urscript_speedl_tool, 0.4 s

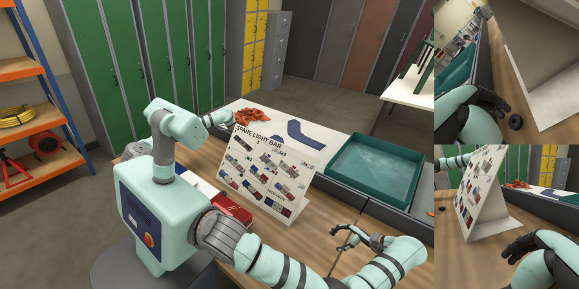R 421 749 458, -70 71 4, 6 0 100, 49, tips 12 8 105, 18 70 106, 3 70 105. L 117 733 994, -3 100 -4, -87 0 49, 55, tips 13 -6 105, 18 -72 105, 3 -73 105. Base. Camera 806, -1 57 82, 100 1 0

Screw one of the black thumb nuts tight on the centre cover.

speedl(in_tool([-0.001, -0.001, 0.000, 0.00, 0.00, 0.00]), a=5) # right
rq_move(100) # right
set_thumb([0.000, 0.000, 0.000]) # right
set_index([0.000, 0.000, 0.000]) # right
set_middle([0.000, 0.000, 0.000]) # right
speedl(in_tool([-0.031, -0.103, 0.042, 0.01, -0.07, 0.09]), a=5) # left
rq_move(82) # left
set_thumb([0.000, 0.000, 0.000]) # left
set_index([0.000, 0.000, 0.000]) # left
set_middle([0.000, 0.000, 0.000]) # left
set_base([0.000, 0.000, 0.000])
